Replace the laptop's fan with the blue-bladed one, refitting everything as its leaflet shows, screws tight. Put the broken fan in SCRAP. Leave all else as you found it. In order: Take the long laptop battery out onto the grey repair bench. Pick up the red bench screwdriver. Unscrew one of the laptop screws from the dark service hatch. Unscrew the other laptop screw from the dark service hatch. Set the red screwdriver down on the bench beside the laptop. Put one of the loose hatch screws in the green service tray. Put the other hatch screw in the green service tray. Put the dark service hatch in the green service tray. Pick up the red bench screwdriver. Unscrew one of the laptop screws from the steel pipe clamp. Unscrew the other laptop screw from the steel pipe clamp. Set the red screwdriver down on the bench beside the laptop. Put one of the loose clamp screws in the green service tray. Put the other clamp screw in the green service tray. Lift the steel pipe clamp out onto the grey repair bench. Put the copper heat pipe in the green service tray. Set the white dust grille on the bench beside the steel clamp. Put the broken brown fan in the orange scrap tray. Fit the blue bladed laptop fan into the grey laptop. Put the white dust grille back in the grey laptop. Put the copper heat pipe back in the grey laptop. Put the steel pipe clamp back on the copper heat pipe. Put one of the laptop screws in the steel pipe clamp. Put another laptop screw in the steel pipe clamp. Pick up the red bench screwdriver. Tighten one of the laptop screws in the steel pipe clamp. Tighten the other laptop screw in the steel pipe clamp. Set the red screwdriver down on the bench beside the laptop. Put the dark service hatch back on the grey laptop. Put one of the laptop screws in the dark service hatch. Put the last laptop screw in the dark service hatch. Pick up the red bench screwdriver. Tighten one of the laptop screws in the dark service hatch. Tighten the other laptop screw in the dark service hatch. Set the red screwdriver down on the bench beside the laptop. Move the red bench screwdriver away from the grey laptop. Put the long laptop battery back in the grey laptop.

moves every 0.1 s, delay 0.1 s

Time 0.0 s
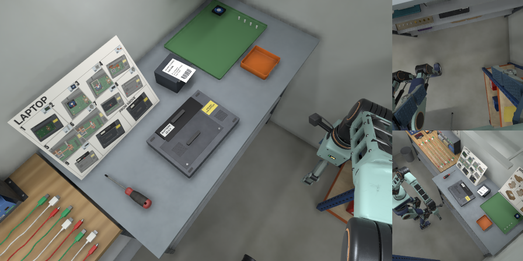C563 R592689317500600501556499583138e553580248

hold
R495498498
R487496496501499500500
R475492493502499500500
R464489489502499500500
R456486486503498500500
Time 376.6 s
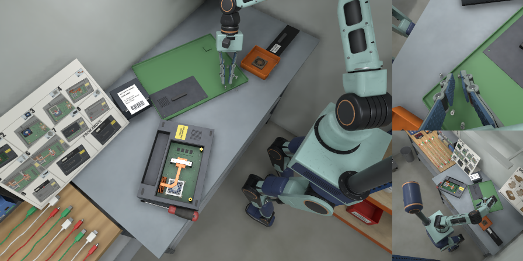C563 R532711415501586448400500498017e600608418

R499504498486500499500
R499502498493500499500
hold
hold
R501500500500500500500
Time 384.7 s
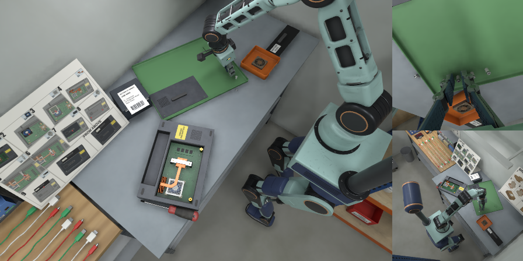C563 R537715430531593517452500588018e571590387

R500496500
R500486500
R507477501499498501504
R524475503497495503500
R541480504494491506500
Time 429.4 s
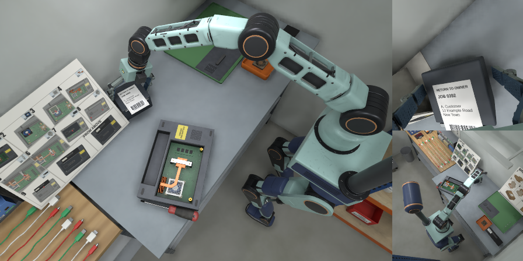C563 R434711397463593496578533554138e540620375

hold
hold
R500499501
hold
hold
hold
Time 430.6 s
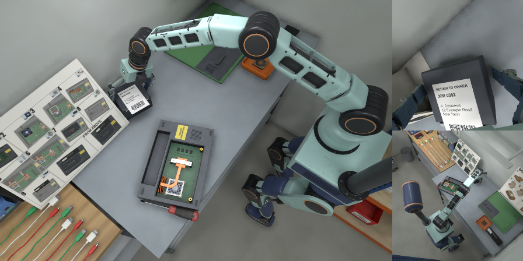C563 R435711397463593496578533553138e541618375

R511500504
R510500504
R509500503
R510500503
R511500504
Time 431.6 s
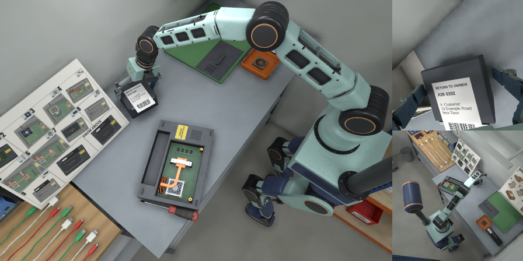C563 R441710398463593496578533553138e545612377

hold
hold
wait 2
R503500501500500500500
R504501500501500497500
R505501499504500494500
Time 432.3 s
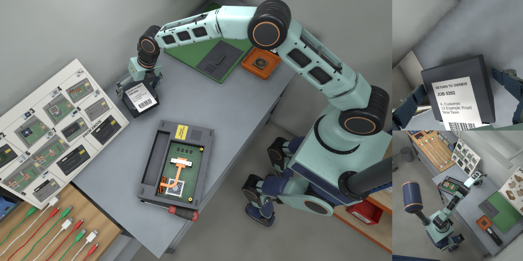C563 R442710398464593497578532553138e545611377

R506503499506500492500
R507504499507499491500
R507506498507499490500
R507507498506500489500
R507507498506500489500
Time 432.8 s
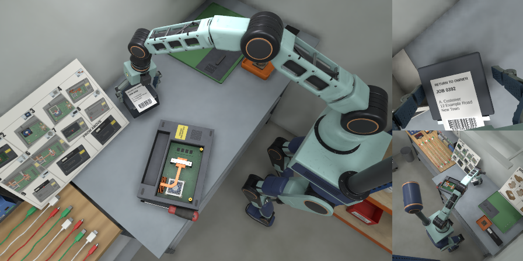C563 R444710397478597506582515556138e540614370

R506506498507500490500
R505505498506500492500
hold
hold
hold
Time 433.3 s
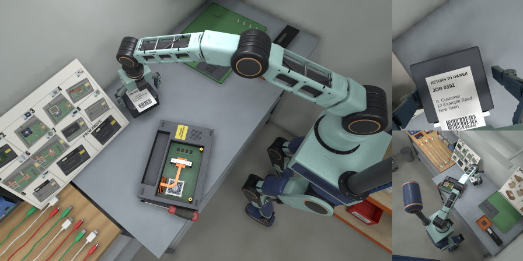C563 R445712395490599514583501556138e535622364

R500501500500500500473
R498501499
hold
hold
R504503504
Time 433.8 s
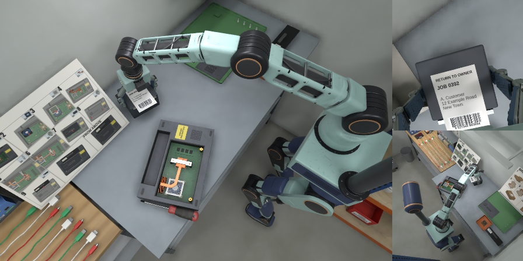C563 R444711394488598513582502557120e535623363

hold
hold
hold
R507503507501499498500
R511503510501498498500
R516503515501496498500
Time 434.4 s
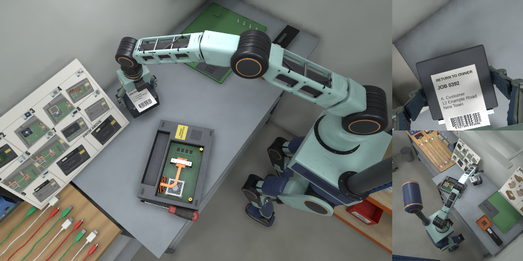C563 R444711394488598513582502557120e535622363

R519503519501495498500
R520503521501495498500
R520503520501495498500
R520503520501495498500
R520503520501495498500
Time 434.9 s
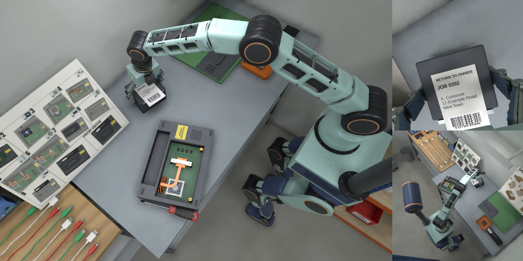C563 R451711401487598512576502564119e539615367

R520503521501495498500
R520503521501495498500
R520503520501495498500
R520503520501495498500
R519503520501495498500
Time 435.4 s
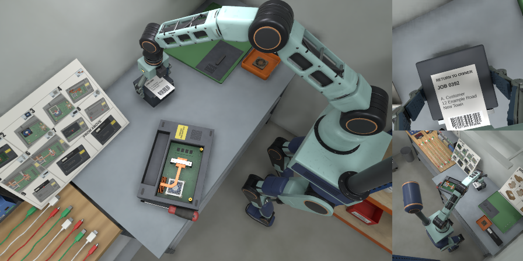C563 R459711408485598511570502572119e545608372

R520503520501495498500
R520503520501495498500
R520503520501495498500
R520503520500495498500
R520503521500495498500
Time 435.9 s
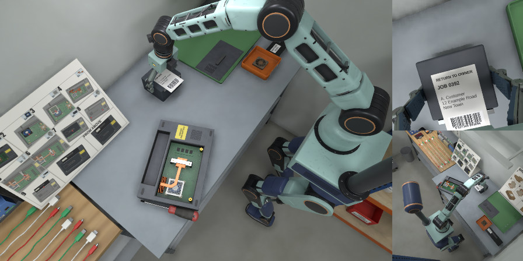C563 R466711415484598510562502578119e550604377

R521503520501495498500
R520503520501496498500
R520503519501496498500
R519503519501496498500
R516502516501496498500
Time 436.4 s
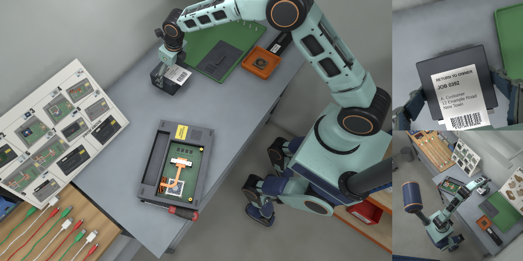C563 R474711422483598509555502584119e555601382

R513502513
R509502509501499498500
hold
hold
R500500501500500500500
hold
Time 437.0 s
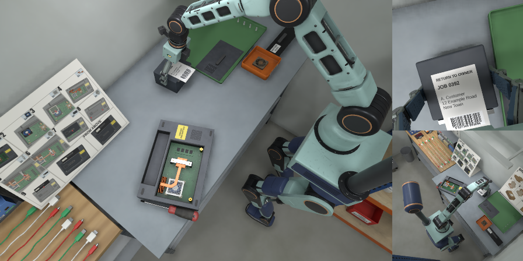C563 R477711424483598508552502585119e558600384

hold
R501500501
R500500500
hold
hold
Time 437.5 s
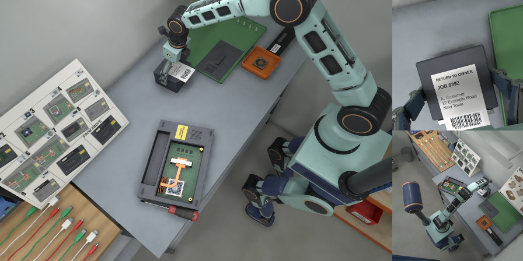C563 R477711425483598508552502585119e558600384

hold
R500500500500500500518
hold
hold
hold
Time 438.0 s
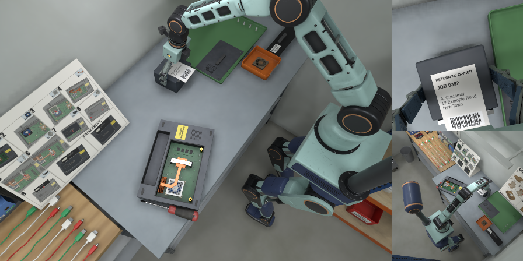C563 R477711425483598508552502585132e558600384

hold
hold
R501498500
R505490502501500498500
R508479502501499498500
R508467495500497499500
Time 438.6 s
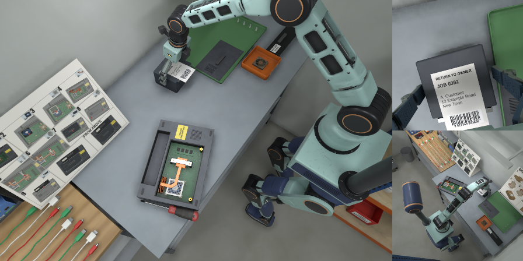C563 R478710425484598509552501585138e558599384

R506464485500493499500
R502477467501483497500
R498493452501473496500
R496501445501468496500
R496501445501468496500
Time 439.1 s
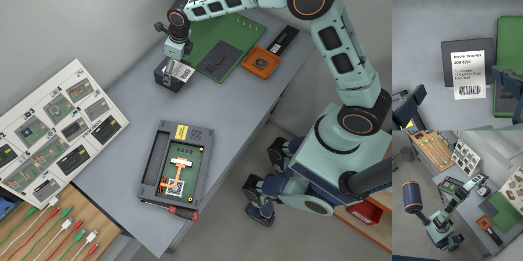C563 R479697412486599507530498595138e564590378

R495501446500469496500
R493501447500469496460
R492503447500468496460
R489504447501469497460
R486504447501469497460
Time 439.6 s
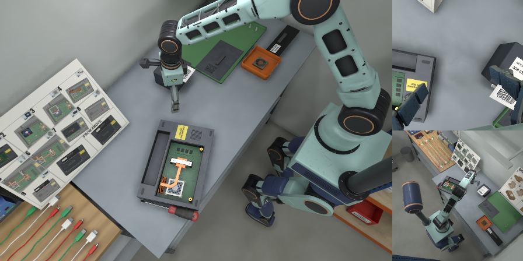C563 R476697383491600501470496595127e561589372

R485504447501468496460
R483505449500469496460
R482505450500469497460
R482505450501469497460
R483506450501470497469
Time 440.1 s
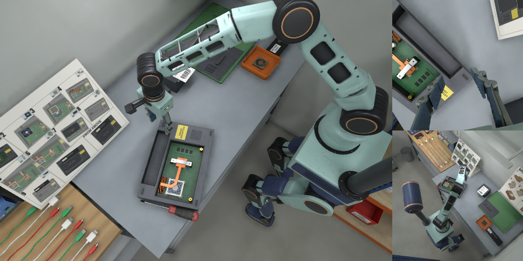C563 R468700354497600499421498561057e550597365

R484511455501473497500
R487515463500477498500
R493518480500487499500
R497517494
R499510500
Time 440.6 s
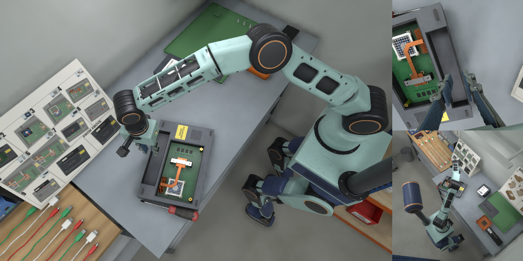C563 R460706333503600501402503521026e539609355

hold
hold
hold
hold
R500501500
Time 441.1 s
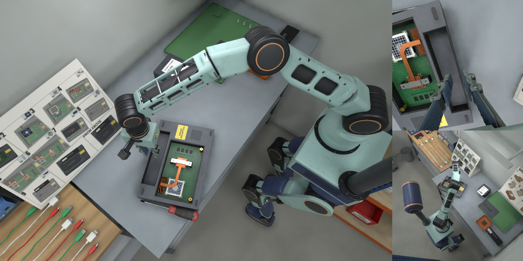C563 R460709333502600500402502521026e539610355

R497504498500500502500
R495508497499500503500
R496510497
R498509499
R500505500
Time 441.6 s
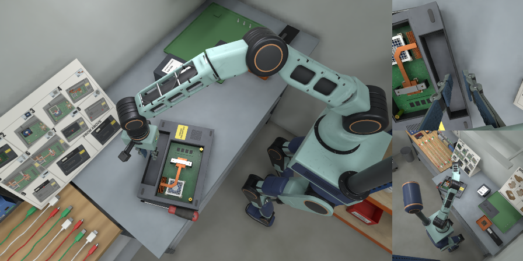C563 R459712332500600500402500521026e538611355

hold
hold
R499500500500501500474
hold
hold
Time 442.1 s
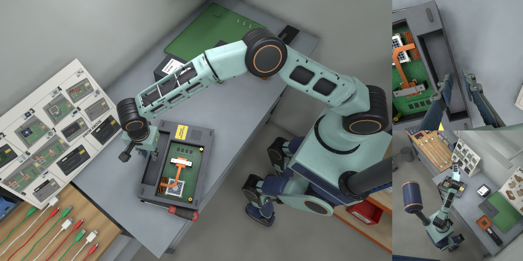C563 R459713332500600500403500522023e538612355

hold
hold
hold
hold
hold
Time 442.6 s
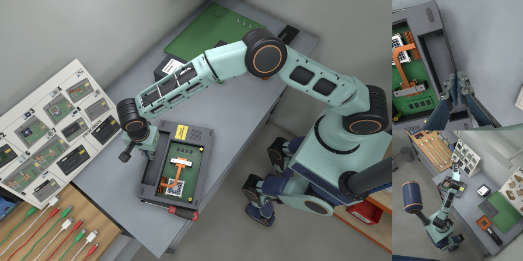C563 R459713332500600500402500522002e538612355

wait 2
R501500503
R502500506500502500500
R505500511500504500500
R507500515500505500500
R508500517500505500500
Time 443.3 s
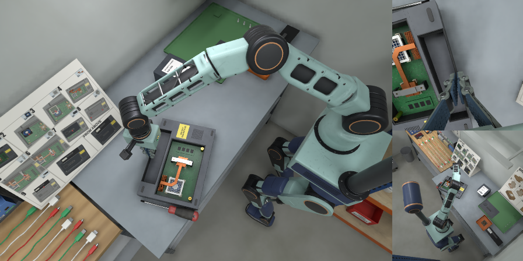C563 R460713335499600500403499525002e539611356

R508500518500505499500
R508500518500506499500
R508500518500506500500
R509500517500505500500
R509500518500505499500
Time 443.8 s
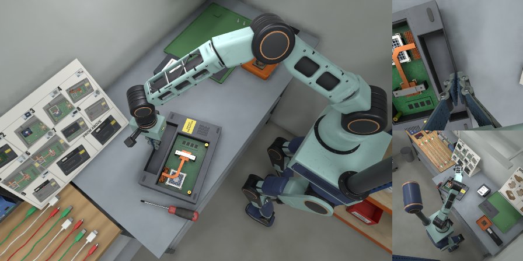C563 R464713344499600500406499535002e542607361

R508500518500505499500
R508500518500506500500e506496511
R508500518500506500500e506496511
R508500517500505500500e506495509
R508500517500505500500
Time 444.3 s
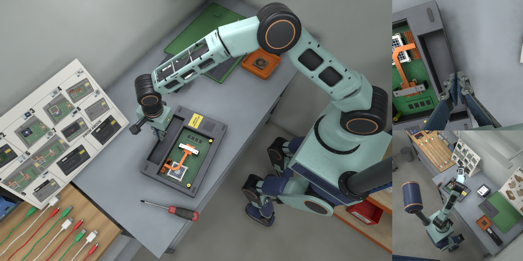C563 R468713352499600500410500544002e545604366

R508500517500505500500
R508500518500505499500
R508500518500505499500
R508500518500506500500
R508500517501506500500
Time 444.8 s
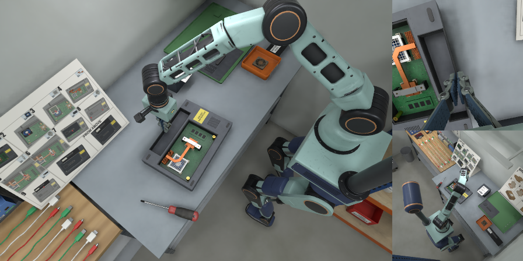C563 R472713361499600499415500553002e549601370

R508500517500505500500
R508500517500505499500
R508500517500505499500
R508500517501505500500
R508500516501505500500
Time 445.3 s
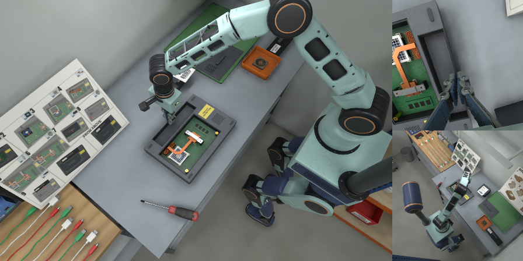C563 R476713370499600499421500562002e552599373

R506500513500504499500
R504500509500503499500
R503500506
R502500504
hold
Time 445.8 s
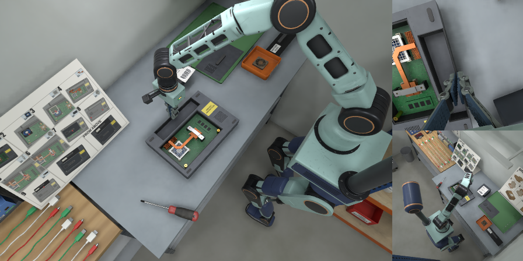C563 R478713375499600499425500566002e554598375

hold
R500500500500500500500
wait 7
R500500500500500500520
hold
hold
hold
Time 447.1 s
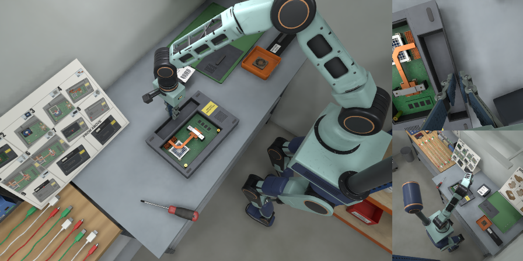C563 R478713375499600499425500566018e554598375

hold
R501495499
R502487499501500500496
R507484489
R514488474
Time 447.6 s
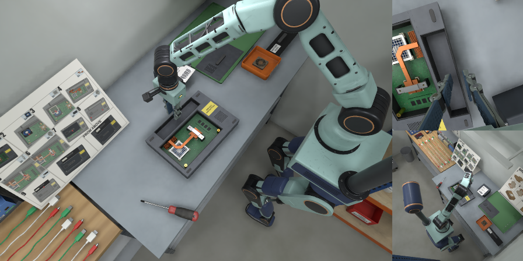C563 R479710375499600500425499566023e555597375

R519494463
R521497459
R520500460500500499500
R520502462
R515506472
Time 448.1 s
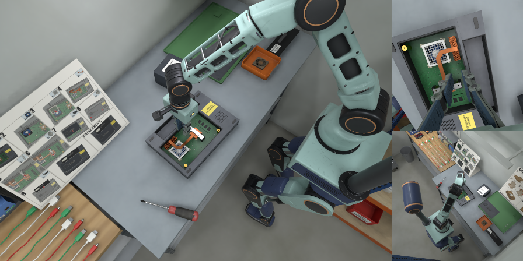C563 R489707354499600501425499566022e560587366

R508509485
R503508494
R501504498
hold
hold
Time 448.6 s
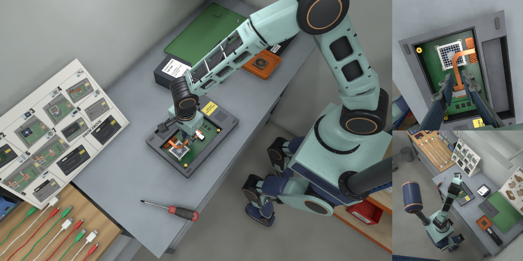C563 R493710348500600500425500566022e560586362

R500501500
R500506500
R501511500
R501509500
hold
hold
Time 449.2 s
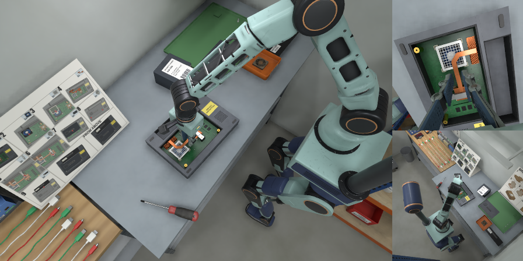C563 R493714348500600500425500566022e559588363

R500500500500500500487
hold
hold
hold
R500500500500500500497
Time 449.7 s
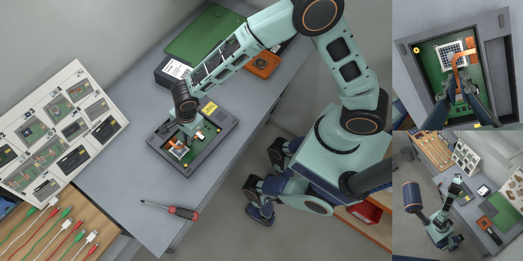C563 R493714348500600500425500566010e559588363

hold
hold
hold
R500500500500500500512
hold
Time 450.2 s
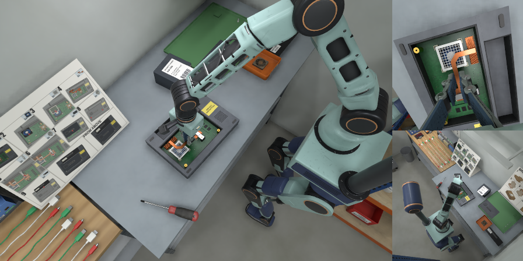C563 R493714348500600500425500566010e559588363

hold
hold
R500494500
R500484500
R504476508500502500496
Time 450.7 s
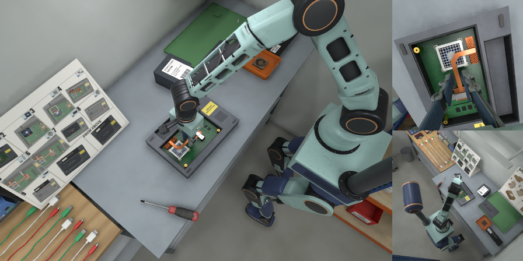C563 R493713348500600500425500566022e559587363

R511474521500506500500
R518479535500510500500
R523489543500513500500
R525496547500515499500
R525499547500515499500
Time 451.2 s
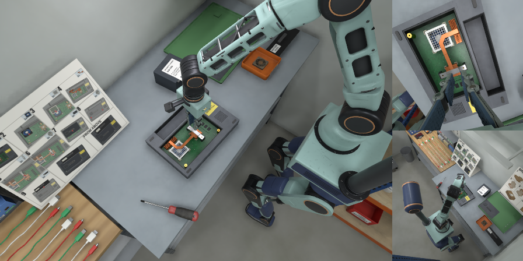C563 R500702361499600500435499576018e570579365

R525500547500514500500
R526500549500515500500
R525500548500515499500
R524500547501514499500
R524500547501514500500
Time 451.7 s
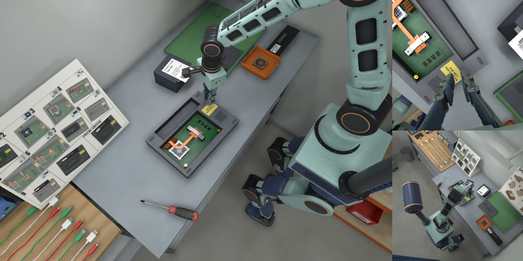C563 R514702387500600500459500591018e580576371

R525499547500514500500
R525500547500514500500
R525500547500514500500
R525500548501514499500
R525500548501514499500
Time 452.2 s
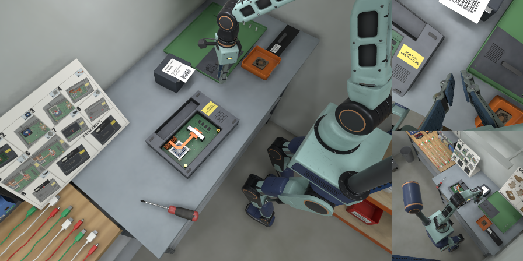C563 R527702413500600500484500599018e586577378

R525500547500514500500
R525500547500514500500
R525500548501515500500
R524500547501515500500
R524499547501514500500
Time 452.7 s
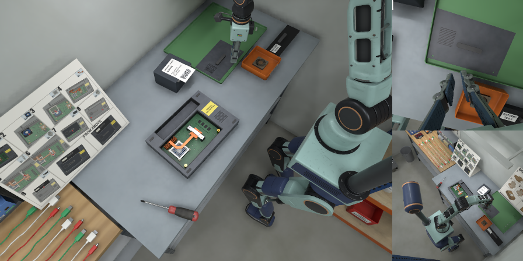C563 R541702439500600500512500599018e590580387

R526500548501514500500
R525500548501514500500
R524500547500514500500
R525500547500514500500
R526500549501515500500
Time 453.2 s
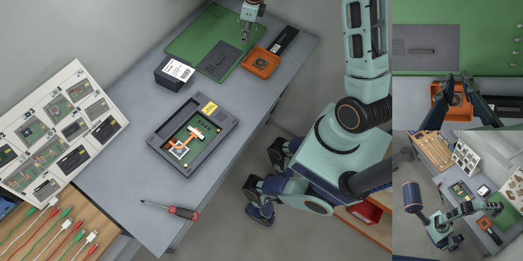C563 R555701465500600500537500593018e593588399

R525500547501515500500
R525501548501516500500
R523506546501514500500
R520513539501511500500
R515519527501507500500
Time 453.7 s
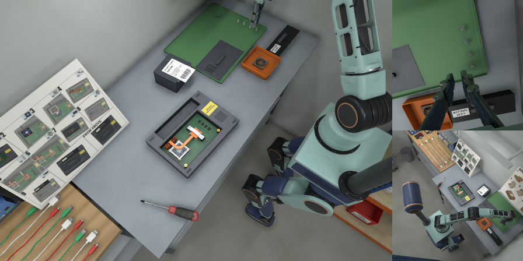C563 R569702491500600500562500579018e595602413

R506520513501503500500
R501515503
hold
R500501499
hold
